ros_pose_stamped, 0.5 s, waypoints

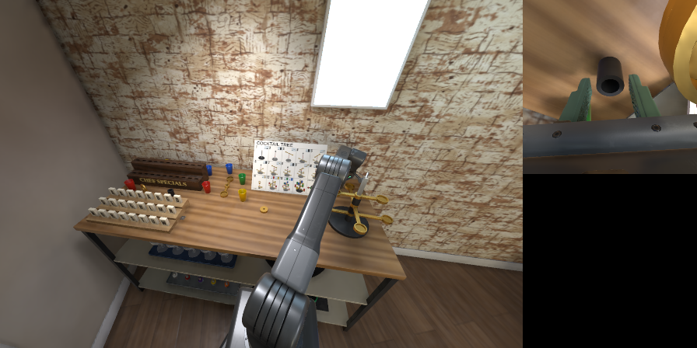R 777 -319 824, 16 14 -98, -64 76 0, 43. Base. Head 9 36. Camera -80 11 1487, 80 12 -58, 15 -99 0
pose: {position: {x: 0.7767, y: -0.3189, z: 0.8244}, orientation: {x: -0.341, y: 0.934, z: 0.037, w: 0.097}}
gripper: {position: 0.0434}
base: {forward: 0.0000, left: 0.0000, turn_left: 0.000}
head: {pan: 0.149, tilt: 0.620}

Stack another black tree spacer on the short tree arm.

pose: {position: {x: 0.7764, y: -0.3186, z: 0.8109}, orientation: {x: -0.341, y: 0.934, z: 0.038, w: 0.097}}
gripper: {position: 0.0264}
